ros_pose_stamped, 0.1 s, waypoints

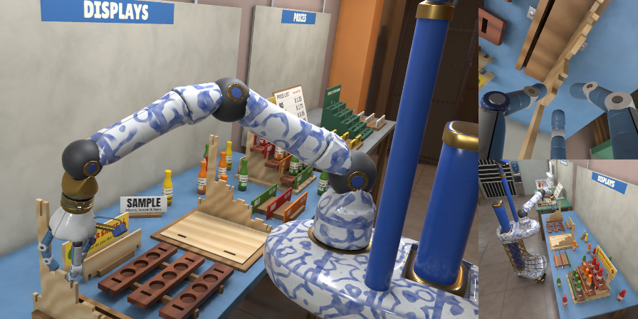R 508 439 182, 20 0 -98, 0 100 0, 34, tips 0 -25 147, 22 13 147, -22 13 147. Base. Camera -145 1007 715, 42 -85 -32, -88 -47 9
pose: {position: {x: 0.5083, y: 0.4391, z: 0.1819}, orientation: {x: -0.002, y: 0.995, z: 0.000, w: 0.103}}
gripper: {position: 0.0339}
thumb: {thumb_x: 0.0000, thumb_y: -0.0245, thumb_z: 0.1468}
index: {index_x: 0.0216, index_y: 0.0126, index_z: 0.1466}
middle: {middle_x: -0.0219, middle_y: 0.0127, middle_z: 0.1468}
base: {forward: 0.0000, left: 0.0000, turn_left: 0.000}

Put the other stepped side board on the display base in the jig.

pose: {position: {x: 0.5106, y: 0.4394, z: 0.1657}, orientation: {x: -0.003, y: 0.995, z: -0.001, w: 0.104}}
thumb: {thumb_x: 0.0000, thumb_y: -0.0232, thumb_z: 0.1462}
index: {index_x: 0.0216, index_y: 0.0127, index_z: 0.1465}
middle: {middle_x: -0.0219, middle_y: 0.0128, middle_z: 0.1468}
base: {forward: 0.0002, left: 0.0004, turn_left: 0.000}
